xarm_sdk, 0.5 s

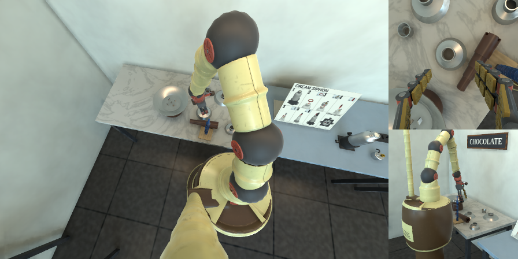R 533 129 208, 23 -17 -96, -93 -33 -16, 86. Camera 34 194 1068, 36 -1 -93, -1 -100 0
arm.set_servo_cartesian([533.1, 129.3, 208.4, -170.5, -13.5, -72.5])
arm.set_gripper_position(555)

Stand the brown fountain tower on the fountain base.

arm.set_servo_cartesian([517.4, 161.1, 171.8, -174.8, -4.6, -91.1])
